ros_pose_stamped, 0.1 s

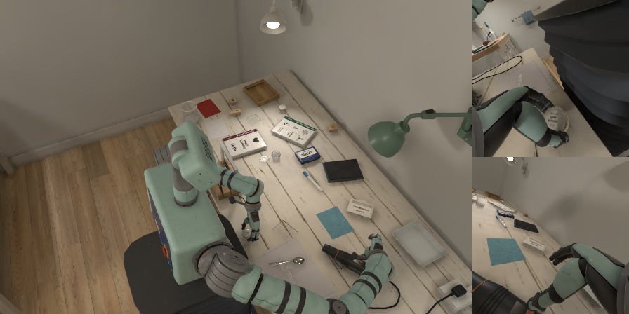R 597 -197 98, -3 42 -91, 83 51 21, 72, tips 13 -3 105, 17 82 105, 4 82 106. L 244 81 32, -35 9 -93, -6 99 12, 39, tips 13 -9 104, 17 -61 105, 3 -60 105. Base. Camera -72 -748 1462, 23 64 -74, 92 -40 -6
right_pose: {position: {x: 0.5971, y: -0.1965, z: 0.0980}, orientation: {x: -0.460, y: -0.862, z: -0.181, w: 0.114}}
right_gripper: {position: 0.0724}
right_thumb: {thumb_x: 0.0127, thumb_y: -0.0028, thumb_z: 0.1046}
right_index: {index_x: 0.0175, index_y: 0.0823, index_z: 0.1048}
right_middle: {middle_x: 0.0038, middle_y: 0.0822, middle_z: 0.1056}
left_pose: {position: {x: 0.2444, y: 0.0810, z: 0.0325}, orientation: {x: 0.042, y: -0.983, z: -0.054, w: 0.173}}
left_gripper: {position: 0.0387}
left_thumb: {thumb_x: 0.0128, thumb_y: -0.0092, thumb_z: 0.1044}
left_index: {index_x: 0.0174, index_y: -0.0610, index_z: 0.1053}
left_middle: {middle_x: 0.0031, middle_y: -0.0601, middle_z: 0.1048}
base: {forward: 0.0000, left: 0.0000, turn_left: 0.000}

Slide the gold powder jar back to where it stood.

right_pose: {position: {x: 0.5970, y: -0.1964, z: 0.0982}, orientation: {x: -0.460, y: -0.862, z: -0.181, w: 0.114}}
right_gripper: {position: 0.0727}
right_thumb: {thumb_x: 0.0126, thumb_y: -0.0028, thumb_z: 0.1046}
right_index: {index_x: 0.0174, index_y: 0.0823, index_z: 0.1047}
right_middle: {middle_x: 0.0039, middle_y: 0.0822, middle_z: 0.1055}
left_pose: {position: {x: 0.2460, y: 0.0854, z: 0.0322}, orientation: {x: -0.022, y: -0.983, z: -0.065, w: 0.170}}
left_gripper: {position: 0.0241}
left_thumb: {thumb_x: 0.0127, thumb_y: -0.0193, thumb_z: 0.1036}
left_index: {index_x: 0.0172, index_y: -0.0547, index_z: 0.1043}
left_middle: {middle_x: 0.0032, middle_y: -0.0562, middle_z: 0.1038}
base: {forward: 0.0000, left: -0.0001, turn_left: 0.000}
